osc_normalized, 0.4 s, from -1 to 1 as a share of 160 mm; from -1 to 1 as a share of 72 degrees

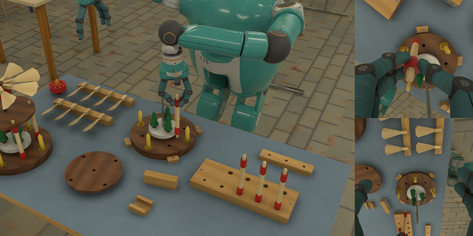R 470 -311 1140, -1 4 -100, -100 -5 1, 115, tips 0 -67 146, 12 65 146, -12 65 147. L 524 58 1000, -5 5 -100, 62 -78 -7, 8, tips 0 13 145, 12 -13 146, -12 -12 146. Base. Camera 1420 624 1709, -68 -43 -59, -53 85 0

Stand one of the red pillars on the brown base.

[0.000, 0.000, 0.000, 0.000, 0.000, 0.000, -0.83, 0.000, 0.000, 0.000, 0.000, 0.000, 0.000, 0.000, 0.000, 0.000, -0.069, -0.233, -0.228, 0.001, -0.003, -0.060, 1.00, 0.000, 0.007, 0.001, 0.000, -0.007, 0.001, 0.000, -0.006, 0.006, 0.000, 0.000, 0.000]
